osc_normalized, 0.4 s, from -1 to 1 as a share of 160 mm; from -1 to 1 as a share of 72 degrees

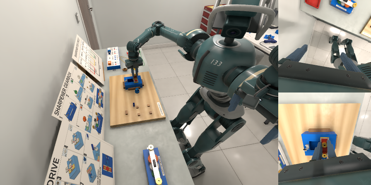R 395 -341 94, 0 0 -100, -100 -8 0, 17. L 231 347 335, 0 0 -100, 0 -100 0, 110. Base. Camera 595 513 706, -19 -72 -67, -95 29 -5

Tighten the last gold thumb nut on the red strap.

[0.000, 0.000, 0.000, 0.001, 0.000, -0.348, 0.42, 0.000, 0.000, 0.000, 0.000, 0.000, 0.000, -1.00, 0.000, 0.000, 0.000]
